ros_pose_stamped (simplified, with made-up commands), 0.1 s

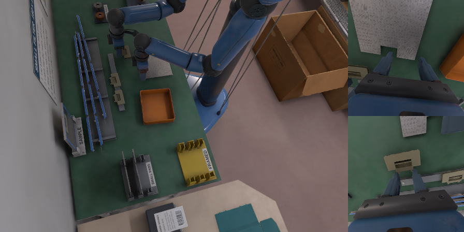R 467 -130 45, 4 0 -100, 8 100 1, 35. L 390 10 30, 2 -1 -100, 12 99 -1, 69. Base. Camera 600 696 1082, -24 -35 -90, -93 35 12
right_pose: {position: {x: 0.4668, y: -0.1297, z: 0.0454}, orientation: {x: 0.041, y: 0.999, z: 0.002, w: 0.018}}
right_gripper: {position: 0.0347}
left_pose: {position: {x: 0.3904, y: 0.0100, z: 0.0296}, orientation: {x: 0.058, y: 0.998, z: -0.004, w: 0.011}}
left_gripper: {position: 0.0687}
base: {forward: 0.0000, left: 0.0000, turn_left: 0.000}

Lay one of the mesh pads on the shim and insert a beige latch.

right_pose: {position: {x: 0.4661, y: -0.1282, z: 0.0454}, orientation: {x: 0.041, y: 0.999, z: 0.002, w: 0.018}}
right_gripper: {position: 0.0278}
left_pose: {position: {x: 0.3592, y: 0.0078, z: 0.0290}, orientation: {x: 0.116, y: 0.992, z: -0.013, w: 0.040}}
left_gripper: {position: 0.0287}
base: {forward: 0.0000, left: 0.0001, turn_left: 0.000}
